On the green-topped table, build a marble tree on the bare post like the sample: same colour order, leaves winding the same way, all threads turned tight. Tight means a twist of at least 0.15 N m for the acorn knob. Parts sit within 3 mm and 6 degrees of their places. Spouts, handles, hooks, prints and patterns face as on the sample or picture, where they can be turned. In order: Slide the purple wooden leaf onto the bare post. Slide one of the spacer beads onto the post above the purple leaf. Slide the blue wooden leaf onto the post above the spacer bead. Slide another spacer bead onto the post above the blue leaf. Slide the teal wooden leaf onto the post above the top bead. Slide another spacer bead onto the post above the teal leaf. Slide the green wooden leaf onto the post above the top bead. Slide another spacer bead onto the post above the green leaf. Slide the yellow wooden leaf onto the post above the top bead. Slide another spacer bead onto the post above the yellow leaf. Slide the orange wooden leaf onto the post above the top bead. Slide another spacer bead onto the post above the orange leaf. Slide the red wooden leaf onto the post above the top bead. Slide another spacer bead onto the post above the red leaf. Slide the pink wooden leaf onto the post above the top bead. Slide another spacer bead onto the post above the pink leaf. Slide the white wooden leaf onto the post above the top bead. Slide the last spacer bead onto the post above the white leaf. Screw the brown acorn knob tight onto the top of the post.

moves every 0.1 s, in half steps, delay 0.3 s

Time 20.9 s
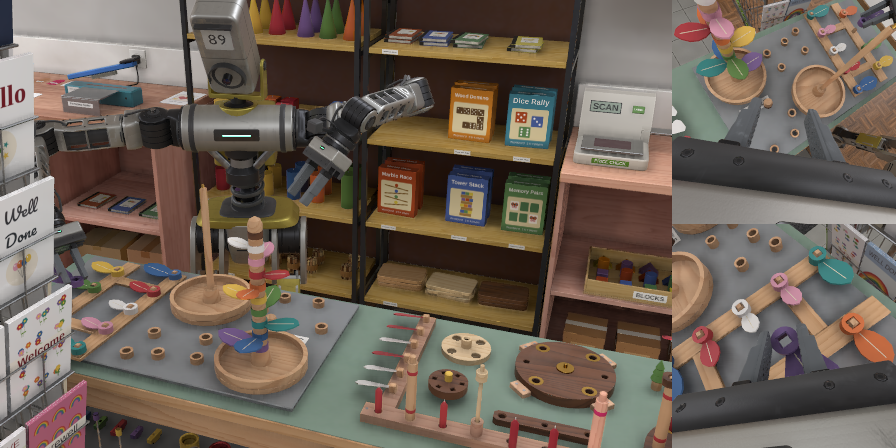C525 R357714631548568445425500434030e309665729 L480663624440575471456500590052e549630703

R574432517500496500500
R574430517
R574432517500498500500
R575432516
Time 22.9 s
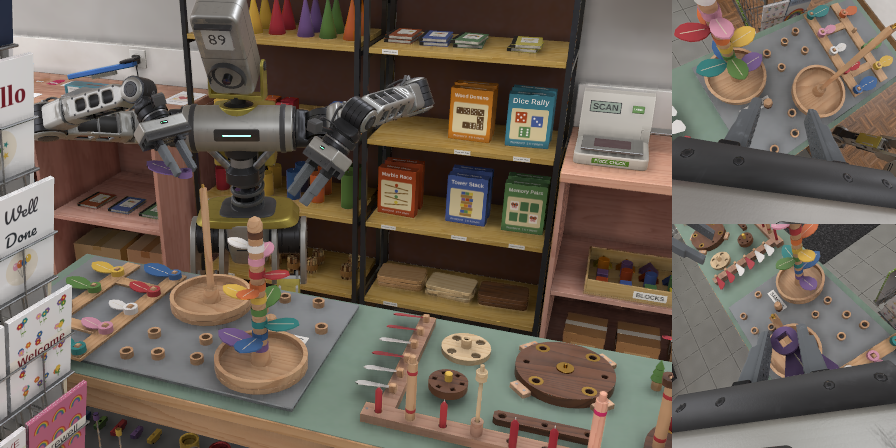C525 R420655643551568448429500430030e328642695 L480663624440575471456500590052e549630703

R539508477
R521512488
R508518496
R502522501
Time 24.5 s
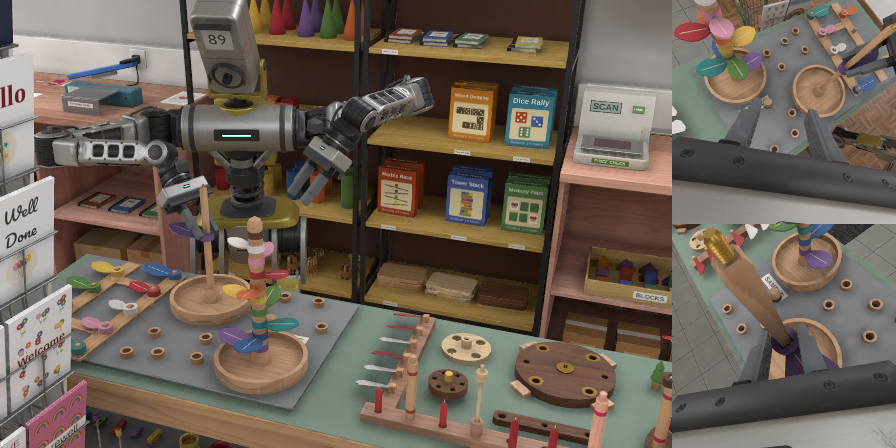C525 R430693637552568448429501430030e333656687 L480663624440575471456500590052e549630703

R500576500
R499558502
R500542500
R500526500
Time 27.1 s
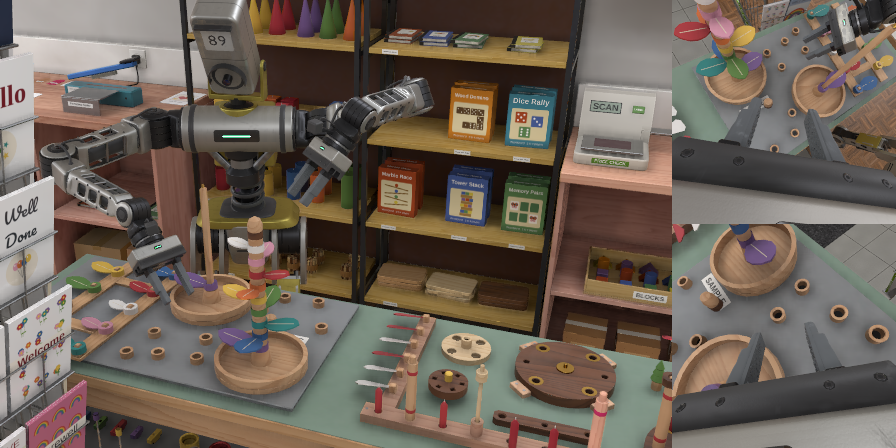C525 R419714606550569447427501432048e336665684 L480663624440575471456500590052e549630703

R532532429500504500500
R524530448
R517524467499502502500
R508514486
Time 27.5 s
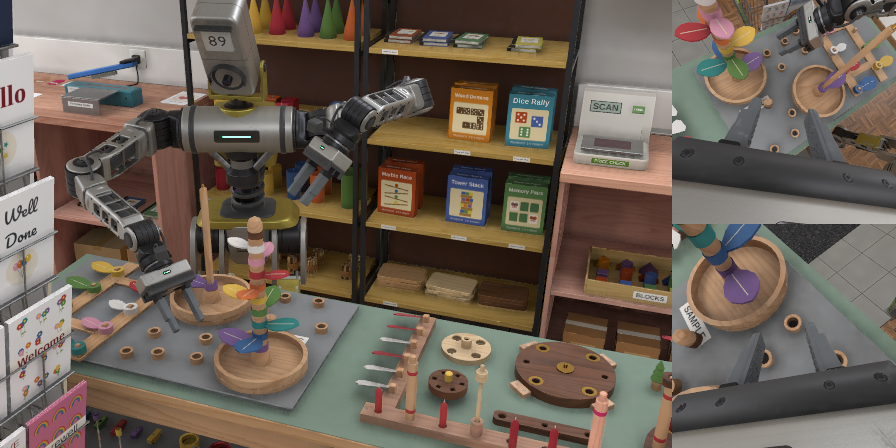C525 R426720587549569447426501433048e354670674 L480663624440575471456500590052e548630703

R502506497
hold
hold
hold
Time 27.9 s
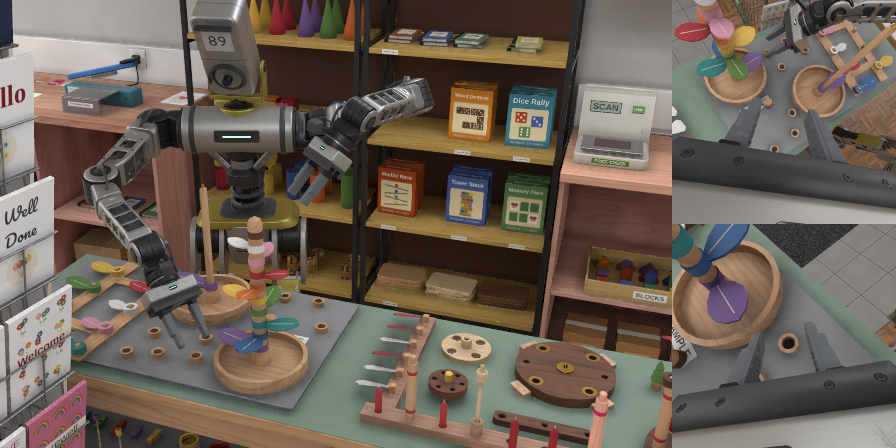C525 R429724581548569446425500434048e364674671 L480663624440575471456500590052e548630703

R488494513500502500500
R476490529
R466494542
R463504547
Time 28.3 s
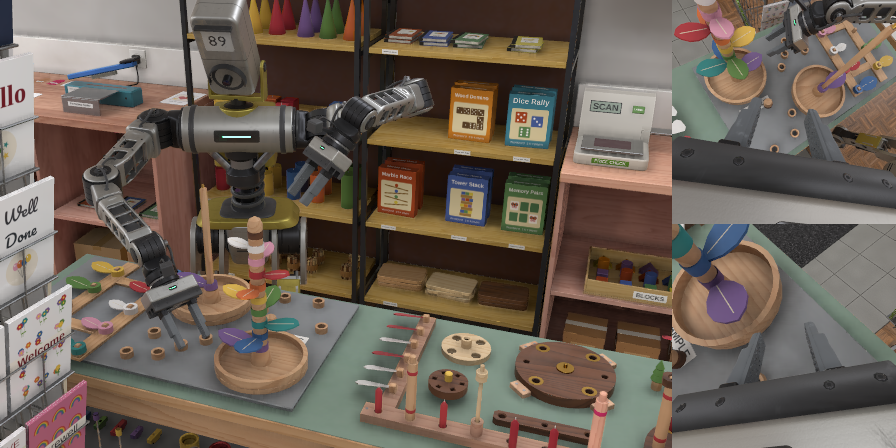C525 R429724582548569446425500434048e364674671 L480663624440575471456500590052e548630703

R467506538
R478508526
R491506513
R496504505
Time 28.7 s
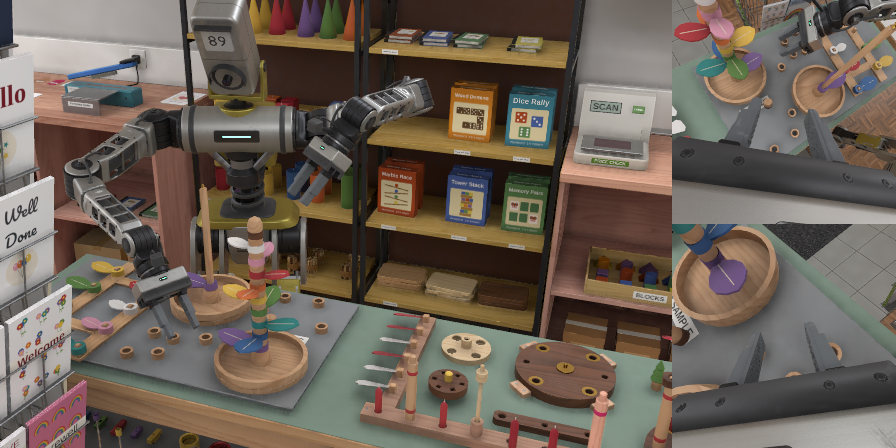C525 R422723590547569445424500435048e352671675 L480663624440575471456500590052e548630703

hold
hold
R494496508500496500500
R485492517500494500500
R477494525500492500500
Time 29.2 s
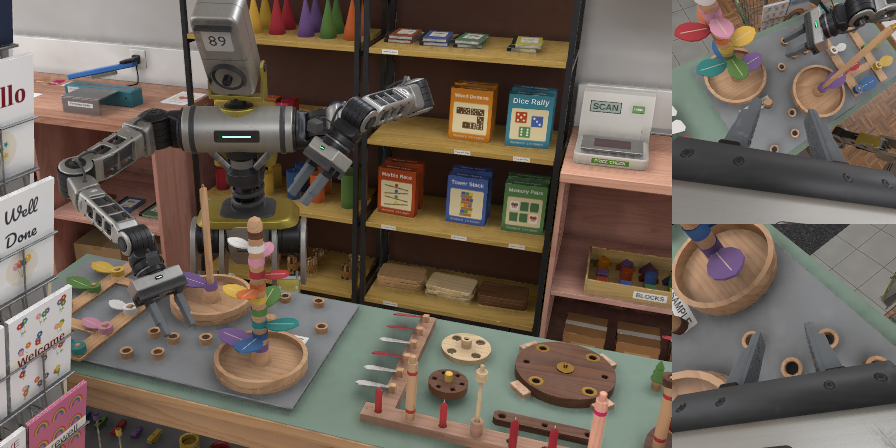C525 R420724593548569445424500435048e348671677 L480663624440575471456500590052e548630703

R477498528500488500500
R482504524500490500500
R488506516500494500500
R494504508
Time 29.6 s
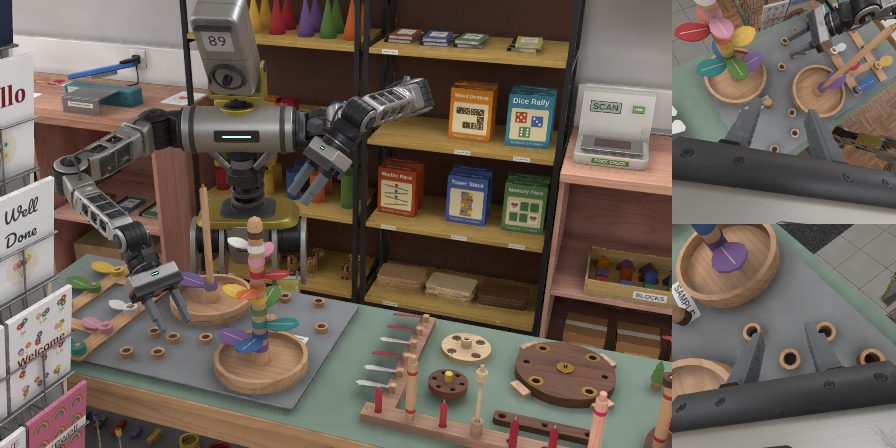C525 R417723596550569447427500432048e344671679 L480663624440575471456500590052e548630703

hold
hold
R505516496
R508534493
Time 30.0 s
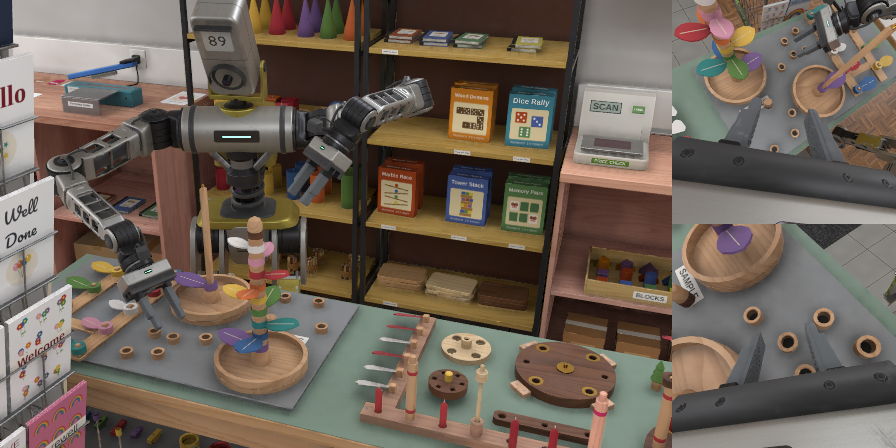C525 R414724600552569450431500428048e340672682 L480663624440575471456500590052e548630703

R508540493
R504532495
R501522498
R500514500
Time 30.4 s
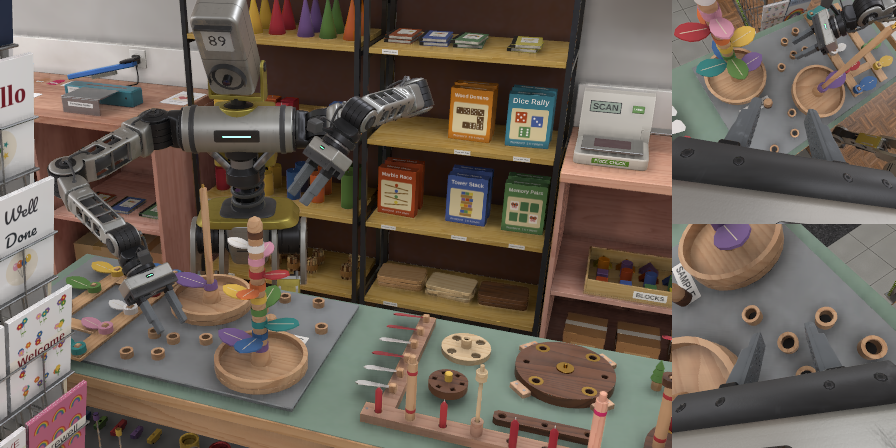C525 R415727599552569450431500428048e341674681 L480663624440575471456500590052e548630703

hold
hold
R500500500500500500460
R500500500500500500460
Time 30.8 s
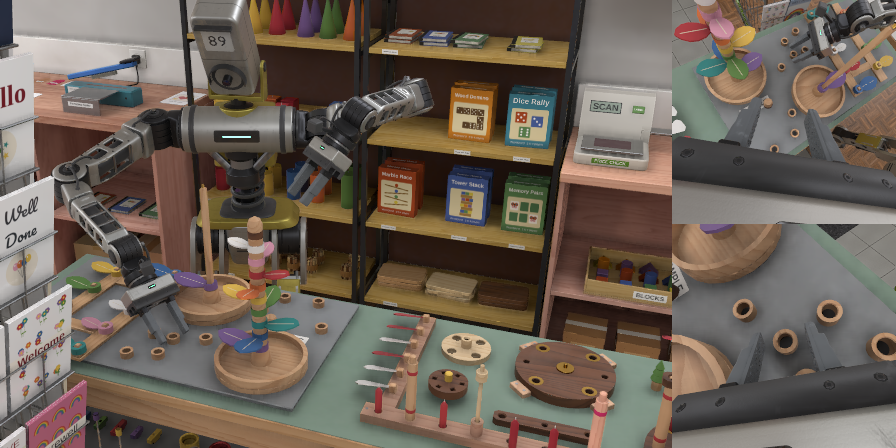C525 R415732599552569450431500428048e343676681 L480663624440575471456500590052e548630703

R500500500500500500467
hold
hold
hold
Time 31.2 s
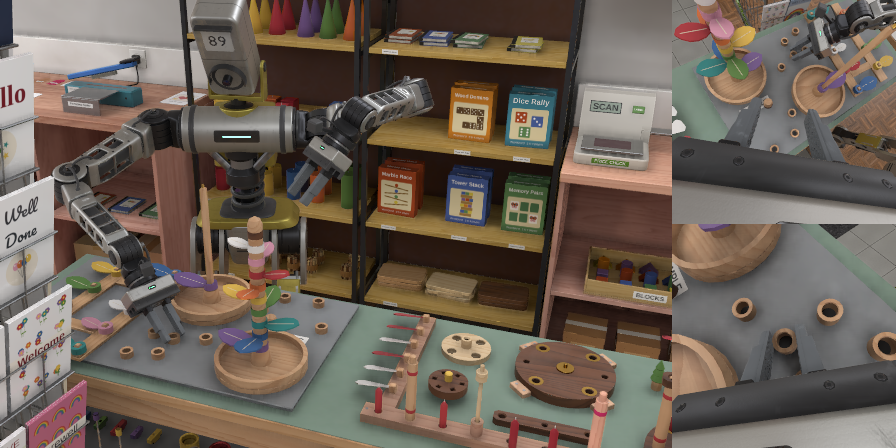C525 R415733599552569450431500428027e343676681 L480663624440575471456500590052e548630703

hold
R500494500e500490500
R500486500
R500472500
R499458504
R500436517500498500500
R498422533500496500500
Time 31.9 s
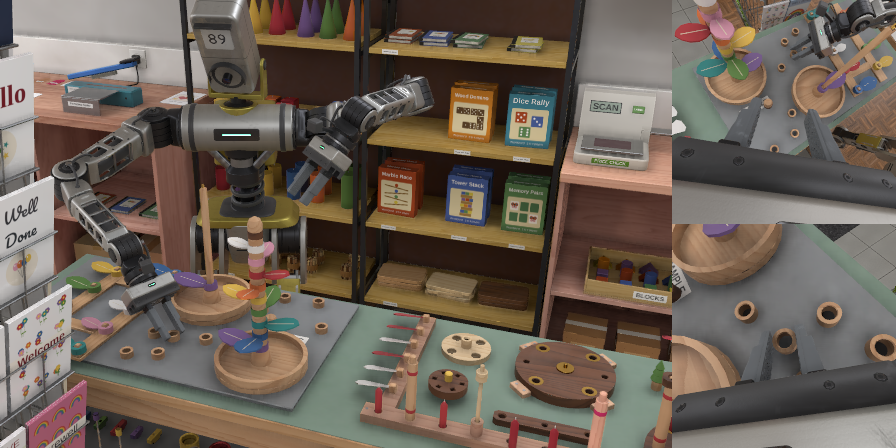C525 R415731599552569450431500428027e343675681 L480663624440575471456500590052e549629703

R496412546
R495406554500496500500
R494406555
R494406555503496500500e467452531
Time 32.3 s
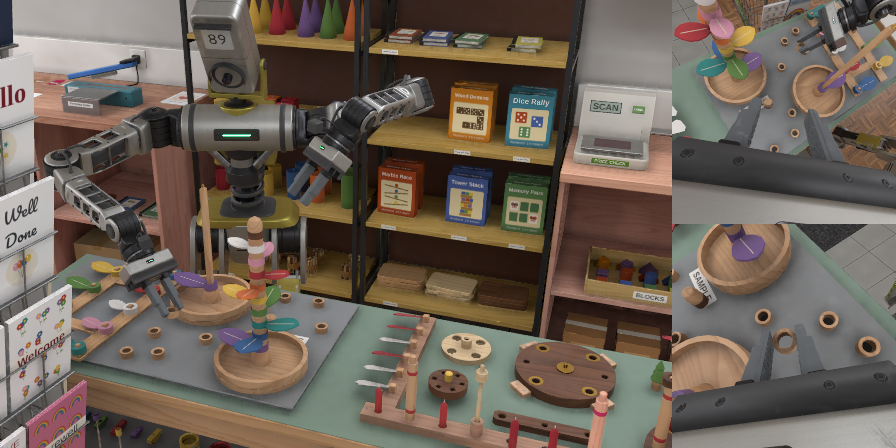C525 R415716604553569450432500427027e338669683 L480663624440575471456500590052e549630703

R498404553501496498500
R501404553500496500500
R505406554500496500500
R507406555
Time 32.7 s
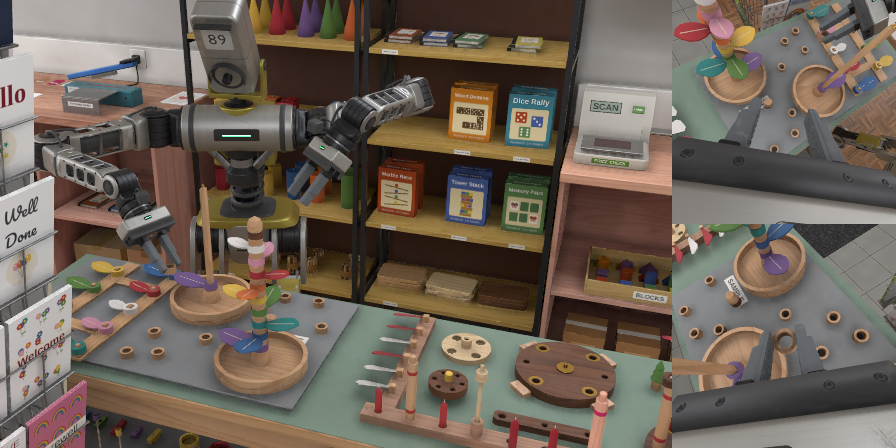C525 R413696615554569452433500425027e330659689 L480663624440575471456500590052e549630703

R511406555
R514408555500498500500
R515416551500496500500e502458511
R515426543
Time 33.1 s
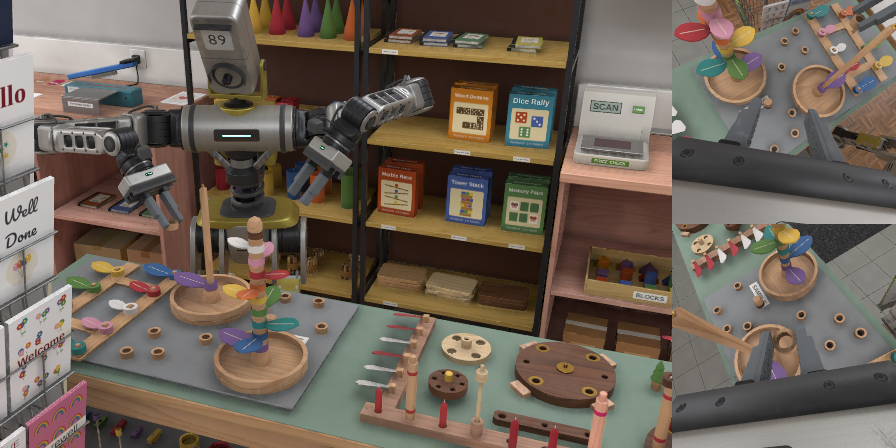C525 R414675627555568452435500424027e326651694 L480663624440575471456500590052e549630703

R517446535502496501500
R515466523
R509482512501498498500
hold
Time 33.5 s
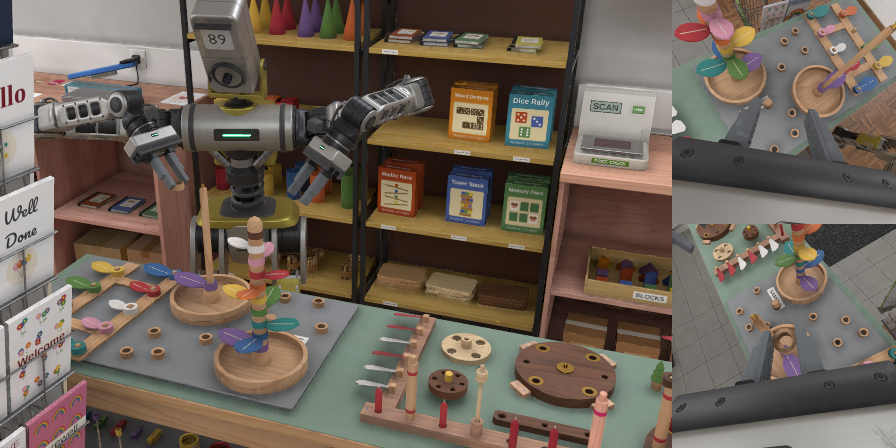C525 R417660637556568453436500423027e326643697 L480662624440575471456500590052e549629703

hold
hold
R526504492 L498520509500502500500
R551508485 L500540520500504500500
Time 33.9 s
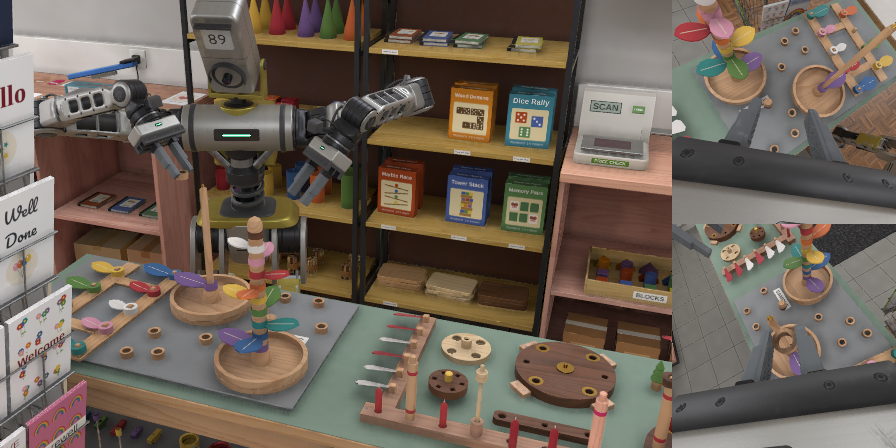C525 R419655640557569455437500422027e327640697 L480663624440575471456500590052e549630703

R559510484 L519560529499506502500
R547510487 L540568534499506502500
R526512495 L556566539
R508516499500500500500 L565560540500504500500
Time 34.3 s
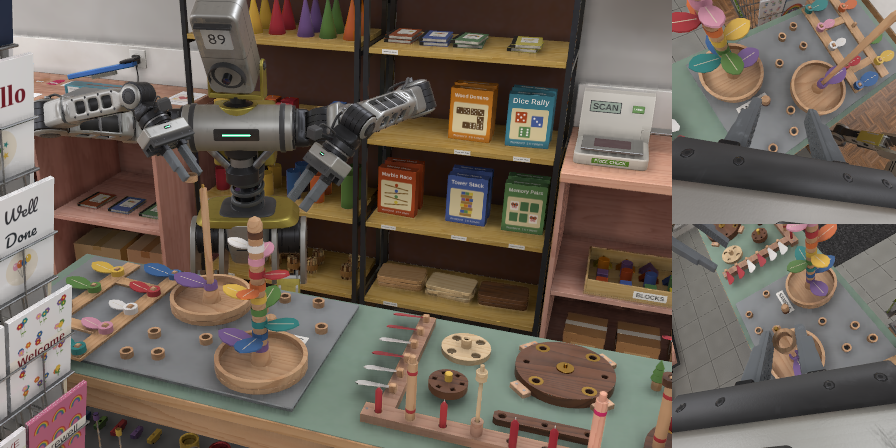C525 R426656638557569455437500422027e331639693 L480668627440575472457500590052e550631704

R500522500 L570556539500506500500
R498528499 L573550539
R498536499 L576546539500504500500
R500548500 L578544540500504500500
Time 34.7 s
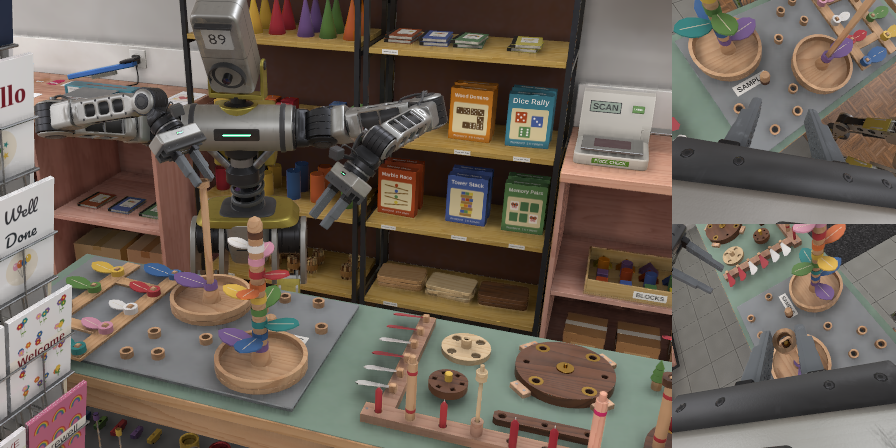C525 R431658637557569455437500422027e335639689 L491681634438574473460500592052e559642713

R500558500e494516501 L580540539500504500500
R500570500 L579538541
R498584499 L579538541500504500500
R498592499 L578536542
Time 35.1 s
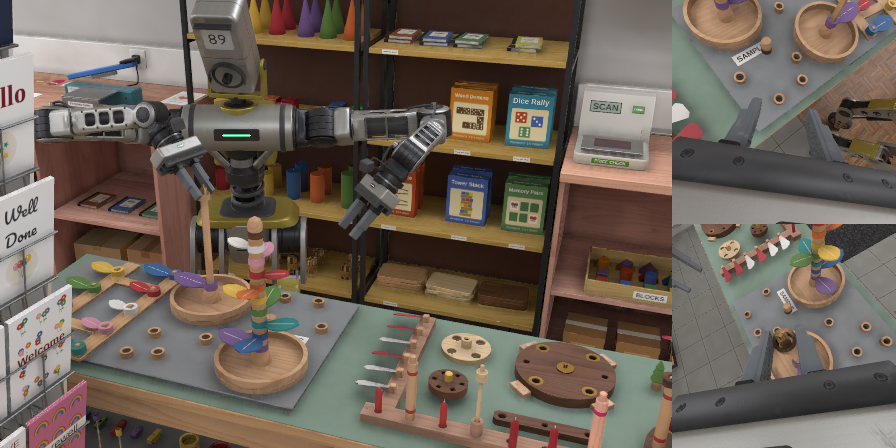C525 R431667637557569455437500422027e334642689 L509692644437573475463501593052e566653725

R500598500 L577536547500504500500
R500598500 L571536552498504499500
R501598498e503542492 L558540560500504497500
R498596499e505536494 L537540567501506498500
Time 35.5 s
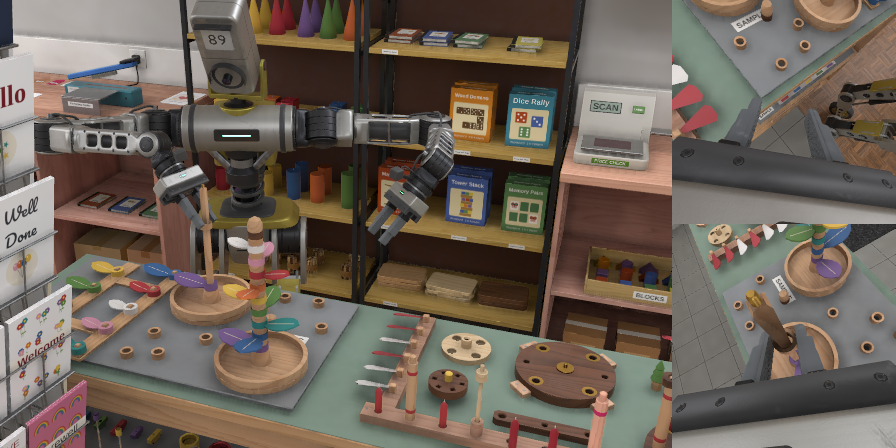C525 R431686637557569455437501422027e332649689 L527700653436573476465501594052e568662737

R498584499e505540494 L489534559500506500500
R500572500e504540495 L440524545500504500500e490528537
R500554500 L411516529500504500500e493518522
R500540500 L405510517e497508508
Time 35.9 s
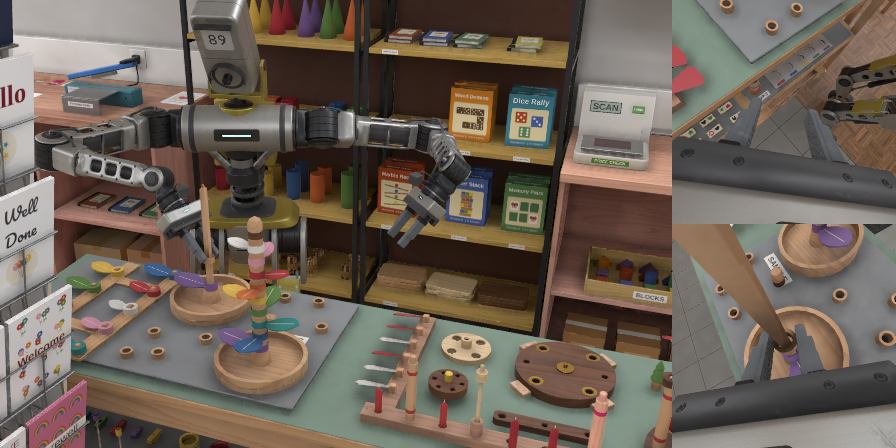C525 R431707637557569455437501422027e332658687 L537708667436573478469502595052e567670749

R500524500 L404508509502502501500
R500514500499500502522 L402504505499502502500
L403504503
L404504502500502500500
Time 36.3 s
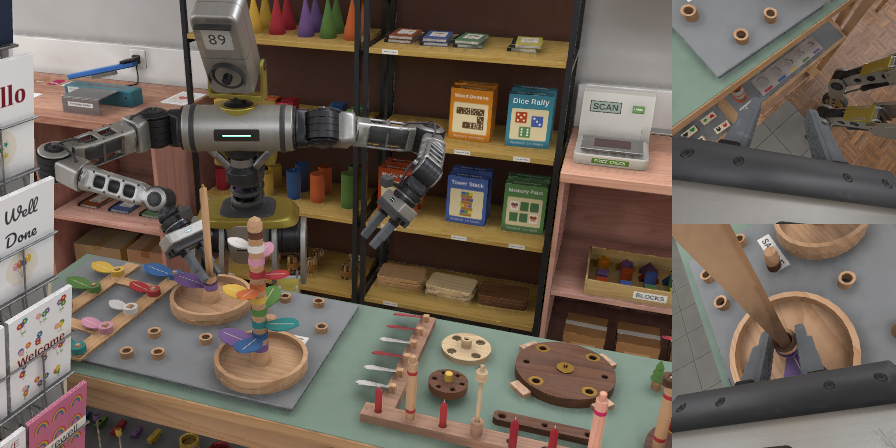C525 R431717637557569455437501422027e333665687 L521711672435573479471502596052e566675755

R500496500 L403504500
R497490500 L402504498499502502500
R492478504 L402504498
R485468511 L402504495e494460404
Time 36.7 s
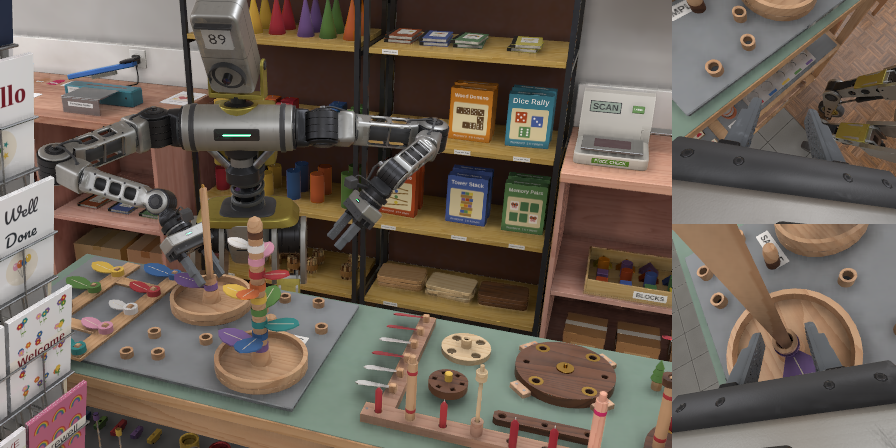C525 R431718637556569455437500422049e333666687 L497713673435573480473502596052e567669749

R462464514 L402504495500502500500e482466390
R439468512 L403504493e473470388
R427482488 L400502494e459466383
R425500460 L402504492499502502500e448470385
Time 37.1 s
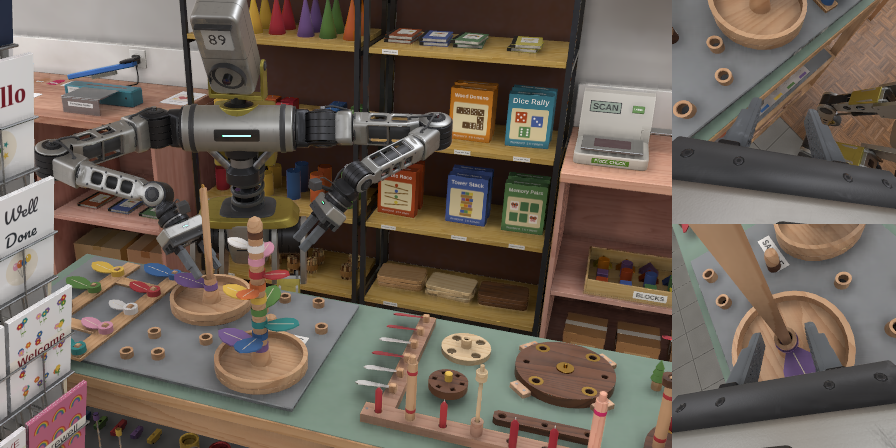C525 R428713638556569455437500422049e332664688 L476714672435573480473502596052e567660731

R433512436 L403504490e433482389
R445518423 L404506492e427494397
R454520417 L404506492500500500500e421504405
R458520415 L403506490499502502500e418512415
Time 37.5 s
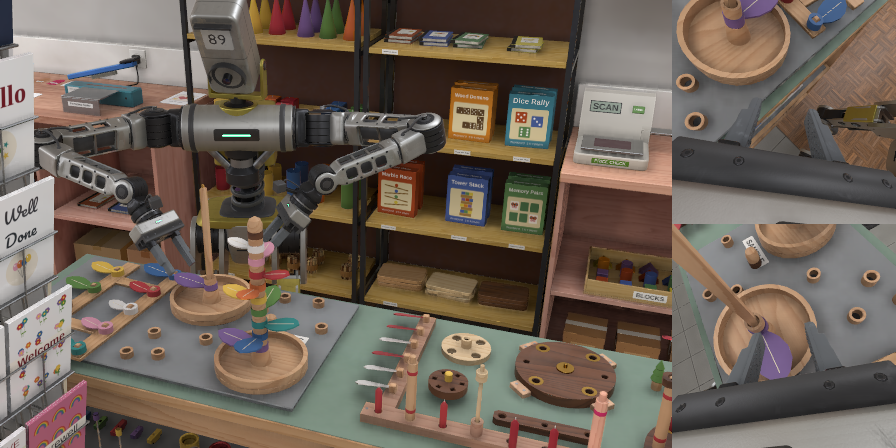C525 R413711634556569455437500422049e323660697 L455715671434573482475502597052e558654706

R461522414 L403508490499502502500e416522426
R464522414 L403508490e411524435
R465524412 L406510490500502500500e407518444
R465524412 L406510490e413518453
